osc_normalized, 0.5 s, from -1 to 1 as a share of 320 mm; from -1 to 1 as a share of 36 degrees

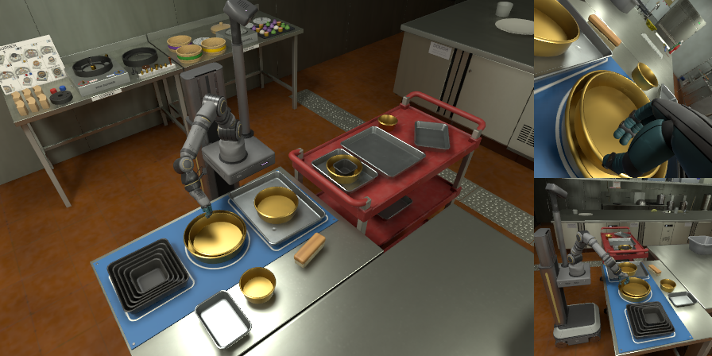R 420 -343 888, -2 0 -100, 100 0 -2, 21, tips 12 18 105, 17 52 104, 5 51 103. Base. Camera 1452 -726 1990, -63 42 -66, 59 81 -5

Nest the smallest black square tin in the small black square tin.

[-0.022, -0.001, 0.253, 0.004, -0.018, 0.012, 0.41, 0.001, 0.003, -0.001, 0.000, 0.007, 0.000, -0.001, 0.003, 0.002, 0.000, 0.000, 0.000]
